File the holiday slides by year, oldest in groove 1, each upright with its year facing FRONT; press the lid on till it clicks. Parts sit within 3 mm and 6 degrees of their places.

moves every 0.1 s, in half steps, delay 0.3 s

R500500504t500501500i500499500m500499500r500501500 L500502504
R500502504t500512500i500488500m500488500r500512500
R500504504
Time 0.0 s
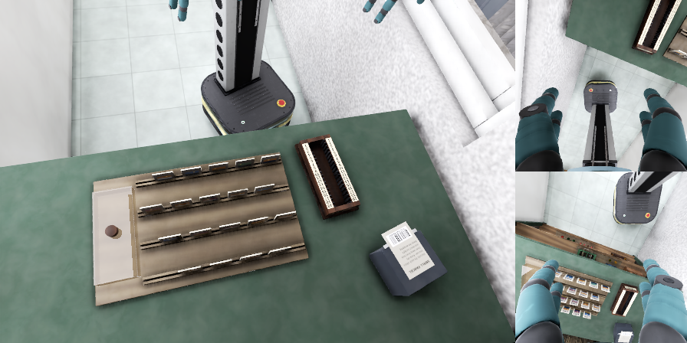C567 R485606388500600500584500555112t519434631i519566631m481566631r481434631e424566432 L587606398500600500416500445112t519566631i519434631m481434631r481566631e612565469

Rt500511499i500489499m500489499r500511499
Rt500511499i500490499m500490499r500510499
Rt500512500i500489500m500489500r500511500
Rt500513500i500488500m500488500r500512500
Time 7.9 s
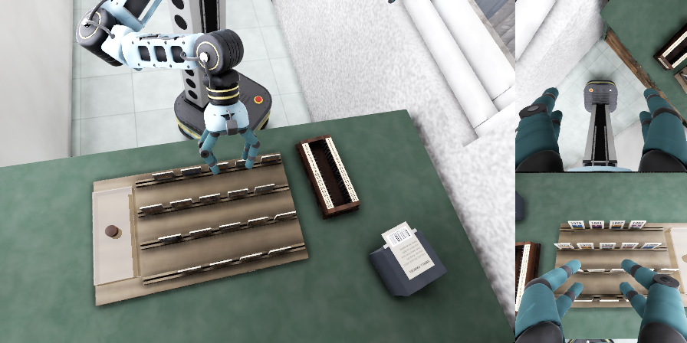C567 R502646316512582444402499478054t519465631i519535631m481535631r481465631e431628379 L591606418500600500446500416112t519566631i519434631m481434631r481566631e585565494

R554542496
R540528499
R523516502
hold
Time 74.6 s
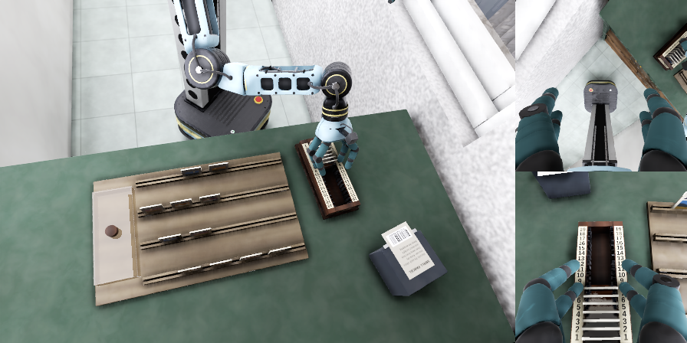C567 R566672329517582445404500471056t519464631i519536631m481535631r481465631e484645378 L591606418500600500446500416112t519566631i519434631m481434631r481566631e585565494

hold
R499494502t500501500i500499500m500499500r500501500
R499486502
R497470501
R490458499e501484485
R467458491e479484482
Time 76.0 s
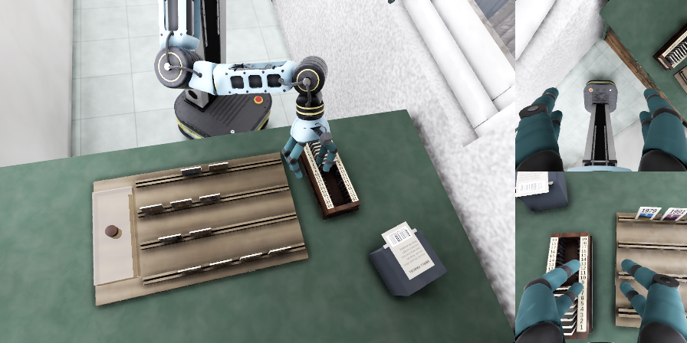C567 R546664322516582445404501473055t519465631i519535631m481536631r481465631e468642373 L591606418500600500446500416112t519566631i519434631m481434631r481566631e585565494

R389500465
R389500466499504502500
R389500466500504500500
R389500466499506502500
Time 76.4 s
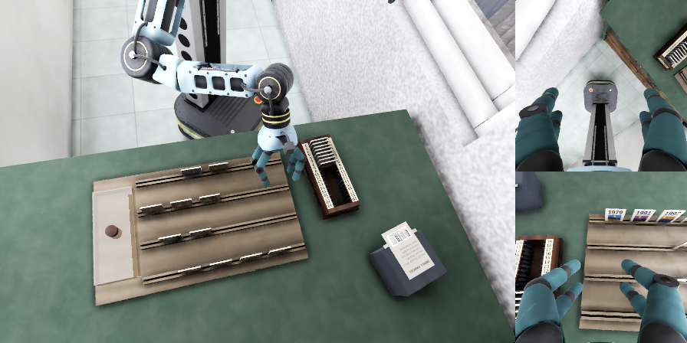C567 R526664316515582444403500474055t519465631i519535631m481536631r481465631e451638374 L591606418500600500446500416112t519566631i519434631m481434631r481566631e585565494

R391500466
R399502469499504502500
R408504472499504502500
R423512477
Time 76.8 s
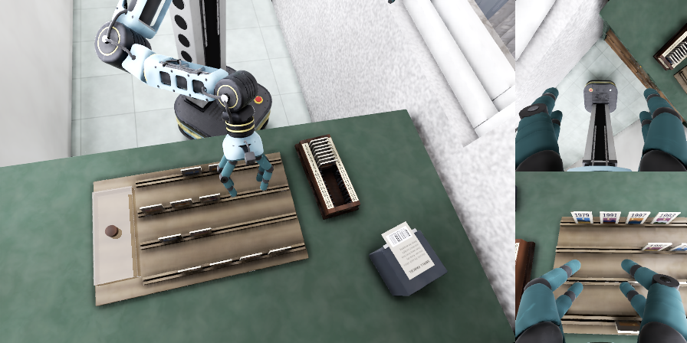C567 R507663309514582444403501476054t519465631i519535631m481536631r481465631e437636380 L591606418500600500446500416112t519566631i519434631m481434631r481566631e585565494

R440520483499504502500
R463528491e489502513
R480530497
R492522499
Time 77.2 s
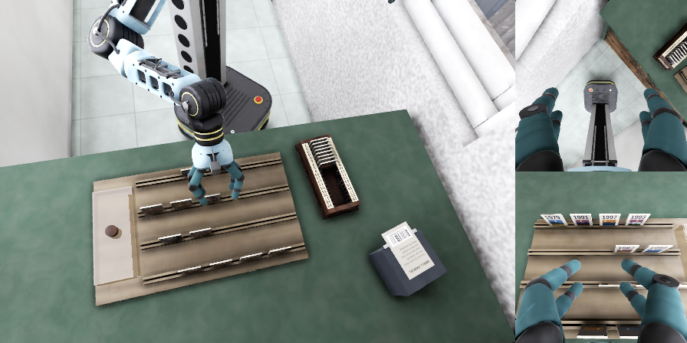C567 R492664304513582444403500477054t519465631i519535631m481536631r481465631e431638386 L591606418500600500446500416112t519566631i519434631m481434631r481566631e585565494

R497512501
hold
hold
hold
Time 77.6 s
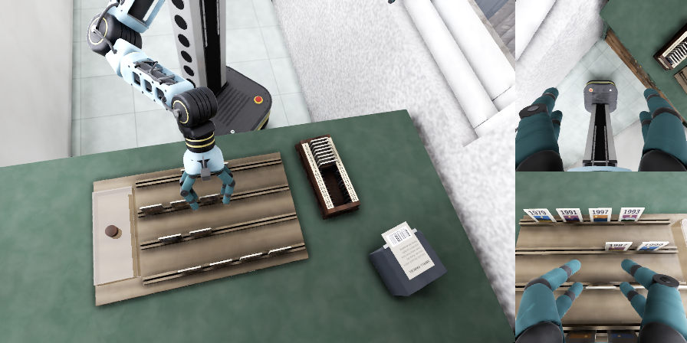C567 R488669303512582444402500479054t519465631i519535631m481536631r481465631e430639389 L591606418500600500446500416112t519566631i519434631m481434631r481566631e585565494

R499510504
R500520506
R500526506
R501524504t500504500i500496500m500496500r500504500
R499516502i500495500m500495500r500505500
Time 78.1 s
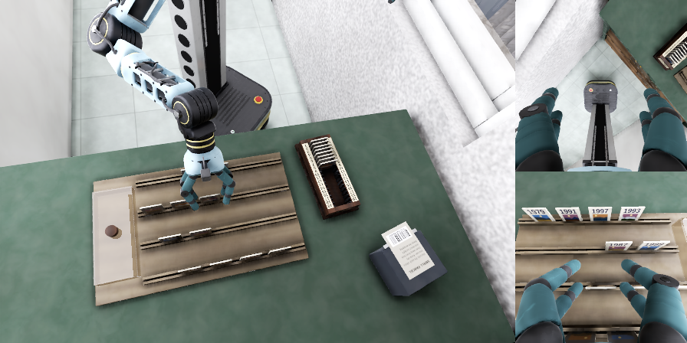C567 R488670303512582443402500479054t519465631i519535631m481536631r481465631e430639389 L591606418500600500446500416112t519566631i519434631m481434631r481566631e585565494

R499510502i500497500m500496500r500504500
Rt500503500i500495500m500495500r500505500
Rt500506499i500491498m500490498r500510498
Rt500501500i500500499m500499500r500501500
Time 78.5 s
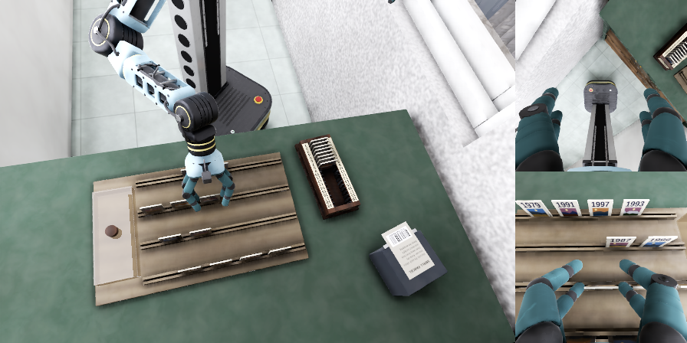C567 R488673303512582444402500479048t519468631i519532631m481533631r481468631e430640390 L591606418500600500446500416112t519566631i519434631m481434631r481566631e585565494

Rt500498500i500503500
hold
hold
hold
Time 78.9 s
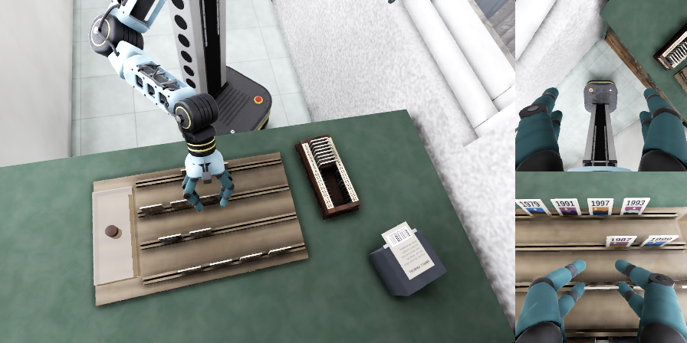C567 R488674303512582444402500479040t519471631i519528630m481531631r481469631e430640390 L591606418500600500446500416112t519566631i519434631m481434631r481566631e585565494

R499490502
R499478504
R501454504m500498500
R503434503e499478478
R514426507
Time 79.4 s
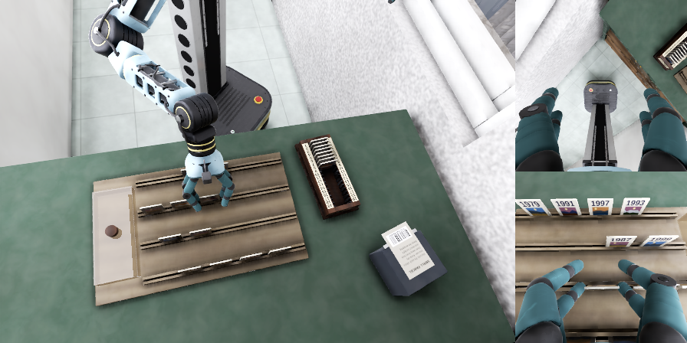C567 R488673303512582444402500479046t519469631i519531631m481532631r481468631e430640390 L591606418500600500446500416112t519566631i519434631m481434631r481566631e585565494

R530432511501500498500
R560452521501498496500r500502499
R588470528502498494500
R607486533502496494500m500497499e535472449
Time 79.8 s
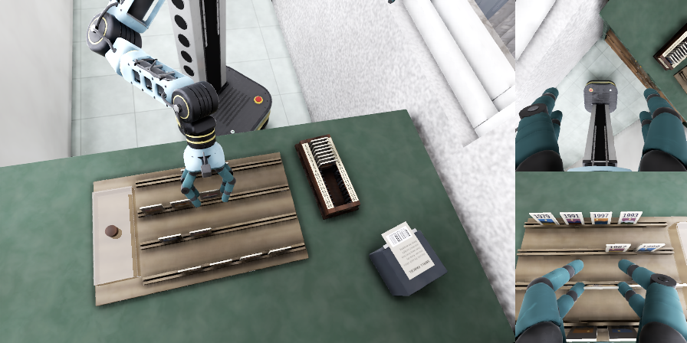C567 R489664304512582443402500479046t519469631i519531631m481532631r481468631e430638388 L591606418500600500446500416112t519566631i519434631m481434631r481566631e585565494

R613494535502496494500r500503500
R614500538502496494500
R614500538503496492500
R614500538503496492500
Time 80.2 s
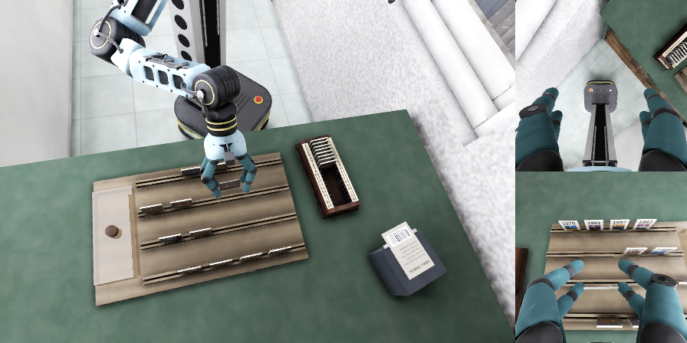C567 R503657308515582444403502478046t519469631i519531631m481532631r481468631e434634381 L591606418500600500446500416112t519566631i519434631m481434631r481566631e585565494

R616500538501494492500
R616500538501494492500m500497500r500504500
R618500539501494490500
R620500540
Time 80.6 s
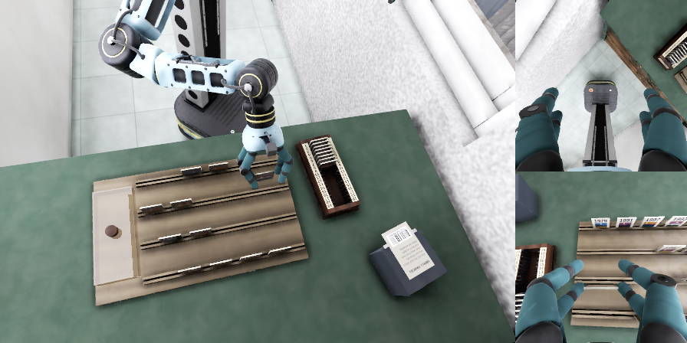C567 R523657314518582446403505476046t519469631i519531631m481531631r481468631e444630372 L591606418500600500446500416112t519566631i519434631m481434631r481566631e585565494

R620500540503494492500
R612498537501494492500
R598498534
R577500527500496494500m500496500
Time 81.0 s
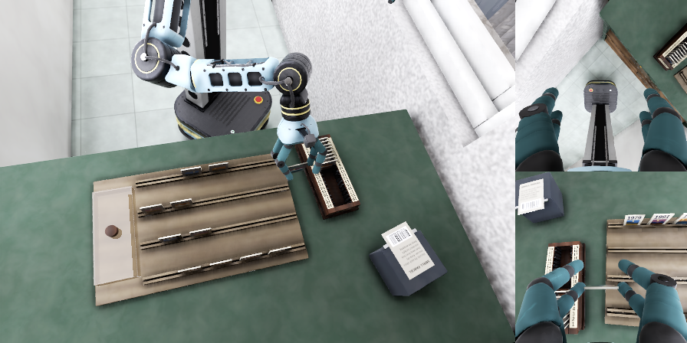C567 R543657320522582447404509474046t519469631i519531631m481532631r481469631e461636370 L591606418500600500446500416112t519566631i519434631m481434631r481566631e585565494

R558504522
R535508514
R518512508r500504499
R507510505
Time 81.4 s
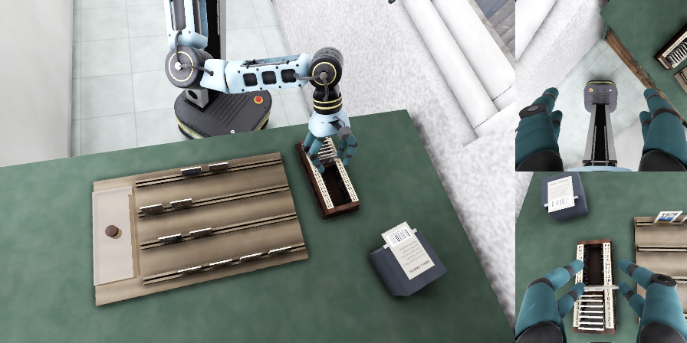C567 R561657325526582448405512472046t519469631i519531631m481532631r481469631e476639371 L591606418500600500446500416112t519566631i519434631m481434631r481566631e585565494

hold
Rm500495499
hold
hold
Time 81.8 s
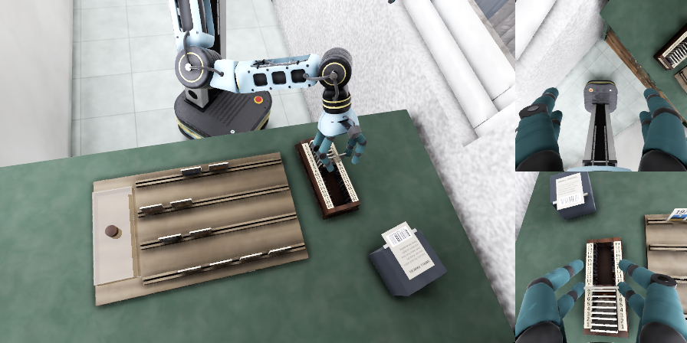C567 R565658326527581448405513471046t519469631i519531631m481532631r481469631e480639372 L591606418500600500446500416112t519566631i519434631m481434631r481566631e585565494

R499518504
R499536504501500498500e492504504
R499540504
R497532503
R495520502r500505499
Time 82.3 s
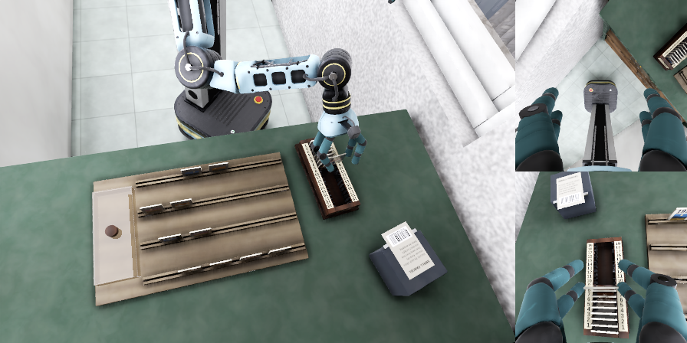C567 R565659326527581448405513471046t519469631i519531631m481531631r481468631e480640373 L591606418500600500446500416112t519566631i519434631m481434631r481566631e585565494

R493512502
R491506501
R493506502
R497508501499500504500r500505500
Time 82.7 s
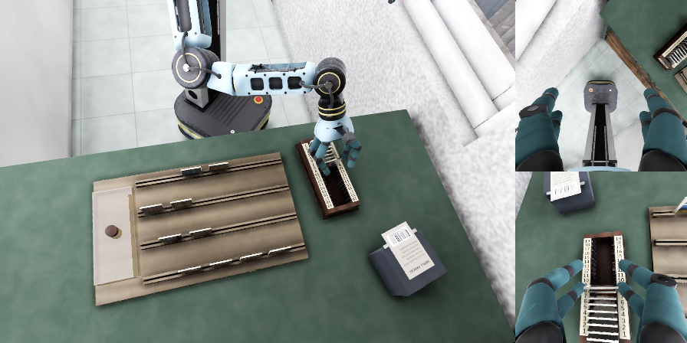C567 R565665327528581449405514471046t519469631i519531631m481531631r481468631e478641373 L591606418500600500446500416112t519566631i519434631m481434631r481566631e585565494

R501512503497500508500
R507518505495500513500
R511524506493500519500t500497501i500503501m500499500r500502500
R513526507493500519500m500501500
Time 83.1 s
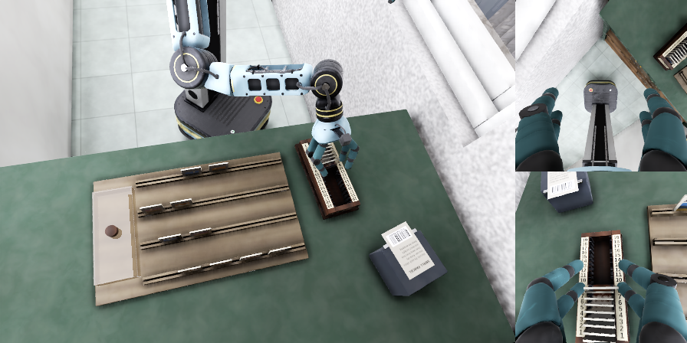C567 R564666326528581449405514471046t519469631i519531631m481531631r481468631e477641373 L591606418500600500446500416112t519566631i519434631m481434631r481566631e585565494

R511524506495500515500t500495500i500505500m500503500r500500499
Rm500504500r500499500
R501508504m500504500r500498500
R499502504r500497500
